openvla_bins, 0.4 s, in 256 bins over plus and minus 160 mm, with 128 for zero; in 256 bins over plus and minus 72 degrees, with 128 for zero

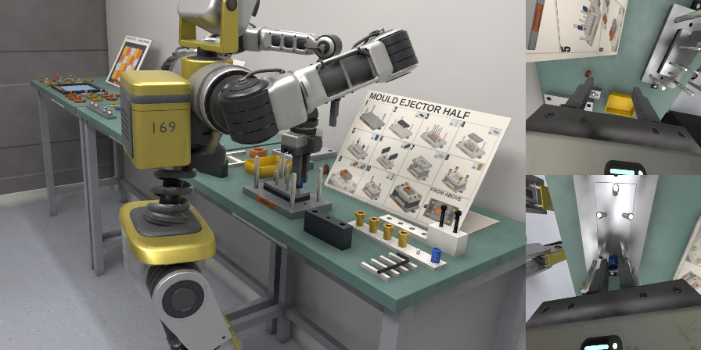R 92 9 1279, -4 95 32, 64 -22 74, 17. L 166 -144 1437, -4 95 31, -82 15 -56, 68. Base. Camera 488, 4 -95 -32

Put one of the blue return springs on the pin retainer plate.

128 135 130 128 128 128 18 128 128 128 128 128 128 157 128 128 128
